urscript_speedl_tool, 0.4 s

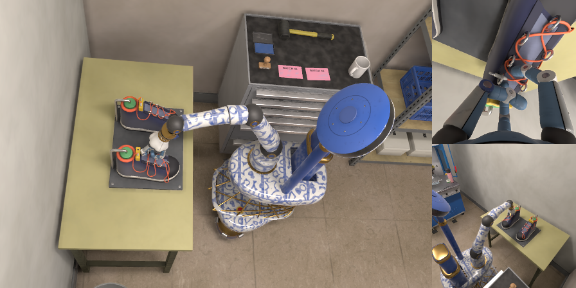R 0 1802 817, -40 91 -12, 6 -10 -99, 30, tips 0 28 100, 21 11 143, -15 10 140. Base. Camera 1962, 15 89 44, 99 -17 0

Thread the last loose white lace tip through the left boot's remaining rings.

speedl(in_tool([0.000, 0.002, -0.012, -0.01, 0.01, 0.01]), a=5)
rq_move(233)
set_thumb([0.000, -0.103, 0.075])
set_index([-0.016, -0.008, -0.028])
set_middle([0.008, -0.009, -0.030])
set_base([0.000, 0.000, 0.000])
